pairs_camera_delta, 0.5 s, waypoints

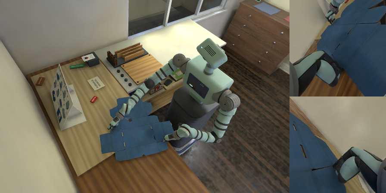R -259 260 1326, -42 81 42, -52 16 -84, 0, tips 18 37 67, 14 40 104, 5 37 62. L 168 340 1322, -6 61 79, 98 -10 15, 0, tips 18 -37 68, 15 -39 104, 5 -36 62. Base. Camera 2050, 9 -61 -79

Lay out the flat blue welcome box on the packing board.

R: position x=+2 y=+1 z=-1 thumb thumb_x=+0 thumb_y=+0 thumb_z=+1 index index_x=+0 index_y=+2 index_z=+0 middle middle_x=+0 middle_y=+0 middle_z=+0 | L: position x=+2 y=-74 z=+59 rotation rx=-0.4 ry=+13.6 rz=+6.3 thumb thumb_x=+1 thumb_y=-1 thumb_z=+1 index index_x=-1 index_y=-6 index_z=+2 middle middle_x=+0 middle_y=+0 middle_z=+0 | base forward=+0 left=+0 turn_left=+0.0
